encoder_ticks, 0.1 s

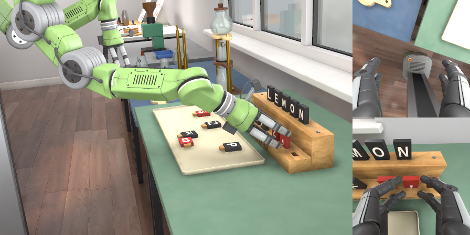R joints 45 -4 36 57 52 -54 55, 568 -534 66, 79 -17 -59, -21 -98 1, 38, tips 18 -27 146, 18 27 147, -18 21 145, -18 -21 145. L joints -4 -57 79 91 128 141 -134, 346 169 147, 6 -5 -100, 10 -99 5, 126, tips 18 74 147, 18 -74 147, -18 -74 147, -18 74 147. Torso joints 761. Base. Camera -14 -1406 460, 33 89 -31, 93 -36 -8
2564,1998,2458,2702,2638,1432,2671,38,18,-27,146,18,27,147,-18,21,145,-18,-21,145,2006,1399,2947,3081,3508,3647,523,126,18,74,147,18,-74,147,-18,-74,147,-18,74,147,761,0,0,2048

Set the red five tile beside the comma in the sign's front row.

2565,1972,2483,2726,2626,1411,2693,37,18,-28,147,18,26,147,-18,23,145,-18,-23,145,2006,1399,2947,3081,3509,3646,523,126,18,74,147,18,-74,147,-18,-74,147,-18,74,147,761,0,0,2048
